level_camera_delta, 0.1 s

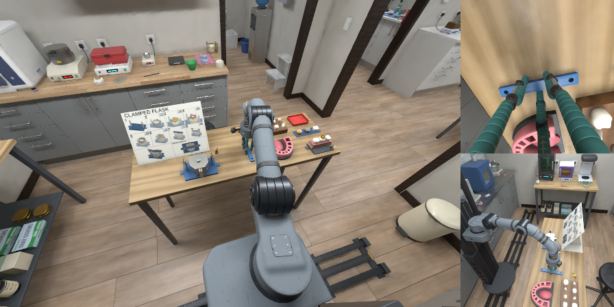R 105 805 736, 0 100 -1, -70 1 72, 39. Base. Camera 819, 0 75 66, 100 0 0

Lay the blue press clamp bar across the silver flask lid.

R500490500500500500461 B500500500
